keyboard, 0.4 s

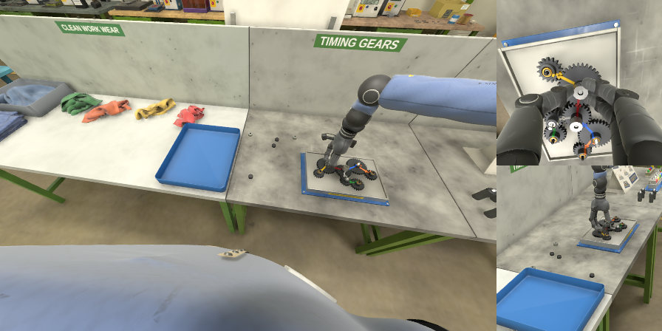R 388 639 484, 0 100 0, 37 0 93, 13, tips 0 -19 176, 15 14 177, -15 19 178. Base. Camera 711, 0 81 58, 100 0 0

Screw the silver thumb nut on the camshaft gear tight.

> x13 thumb 0 -12 7 index 0 11 5 middle 0 11 6
